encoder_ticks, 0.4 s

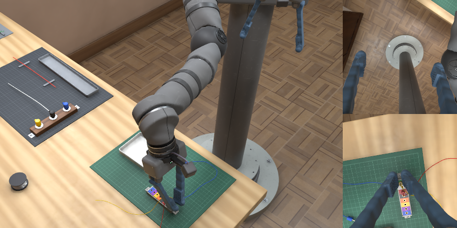R joints 60 -16 46 56 112 113 70, 721 -233 39, 20 19 -96, 76 -65 3, 6. L joints 105 17 -82 105 -114 121 -152, 416 -12 313, 0 0 -100, -35 -94 0, 124. Camera 1276 -225 879, -72 -3 -70, -5 100 1
2727,1866,2567,2686,3321,3330,2841,6,3239,2238,1113,3240,746,3422,319,124

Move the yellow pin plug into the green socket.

2723,1868,2570,2686,3324,3326,2840,0,3239,2237,1112,3239,746,3422,319,124
